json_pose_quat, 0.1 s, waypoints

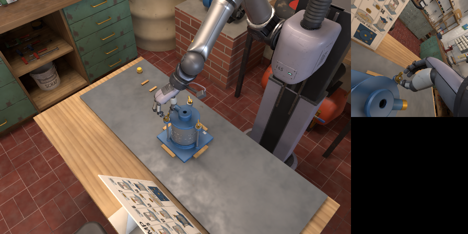R 579 -167 1055, -1 0 -100, 91 -41 -1, 16, tips 12 25 105, 20 54 105, 5 54 105, -8 34 55. Base. Camera 937 292 1755, -41 -47 -78, -73 68 -3
{"arm": {"position": [0.579, -0.167, 1.055], "rotation": [0.000, -0.838, -0.545, 0.004], "gripper": 0.016, "thumb": [0.012, 0.025, 0.105], "index": [0.020, 0.054, 0.105], "middle": [0.005, 0.054, 0.105], "ring": [-0.008, 0.034, 0.055]}, "base": [0.000, 0.000, 0.000]}

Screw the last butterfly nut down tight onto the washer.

{"arm": {"position": [0.578, -0.166, 1.055], "rotation": [0.003, -0.634, -0.773, 0.001], "gripper": 0.015, "thumb": [0.013, 0.025, 0.105], "index": [0.020, 0.053, 0.106]}}
